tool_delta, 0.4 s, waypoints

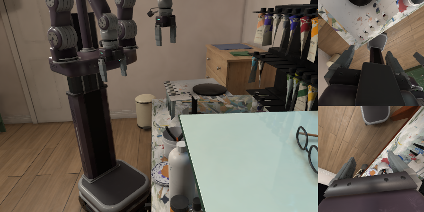R -207 276 983, 0 100 0, 69 0 73, 94. L 29 167 1179, 0 100 0, -69 0 -73, 94. Camera 1370, -2 40 92, 100 4 0

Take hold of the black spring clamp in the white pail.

R383485508512468458500 L500500501
